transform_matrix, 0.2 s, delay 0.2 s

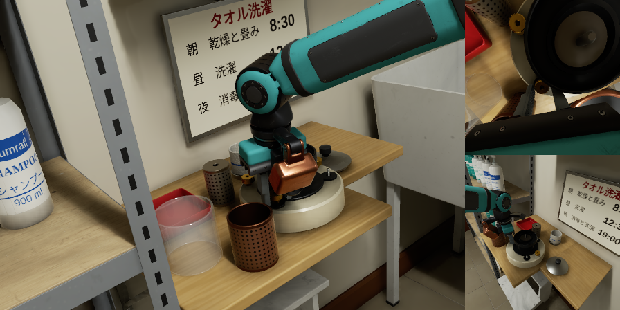R 665 140 74, 13 -5 -99, -34 -94 0, 33. Camera 59 667 518, 74 -54 -40, -64 -75 -16
matrix: 0.931 -0.342 0.127 0.665 -0.339 -0.940 -0.046 0.140 0.135 -0.001 -0.991 0.074; gripper: 0.033

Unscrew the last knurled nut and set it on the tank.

matrix: 0.465 -0.883 0.062 0.668 -0.875 -0.469 -0.118 0.143 0.134 0.001 -0.991 0.075; gripper: 0.038
